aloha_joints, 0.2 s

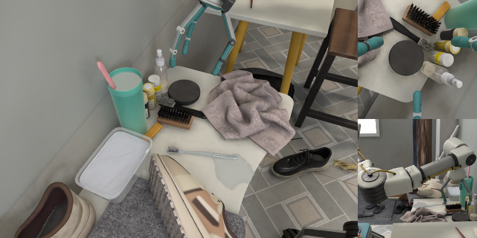R joints 64 54 -37 88 -98 86 -162, 669 -253 130, 19 37 -91, 98 1 21, 117, tips 0 -65 199, 56 32 199, -56 32 199. Torso joints 158. Camera 474 302 599, 25 -59 -76, -93 -37 -2
[1.119, 0.948, -0.651, 1.531, -1.706, 1.503, -2.827, 0.67, 0.000, -0.065, 0.199, 0.056, 0.032, 0.199, -0.056, 0.032, 0.199, 0.158]

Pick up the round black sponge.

[1.108, 0.928, -0.662, 1.506, -1.723, 1.480, -2.842, 0.67, 0.000, -0.065, 0.199, 0.057, 0.032, 0.199, -0.057, 0.032, 0.199, 0.158]
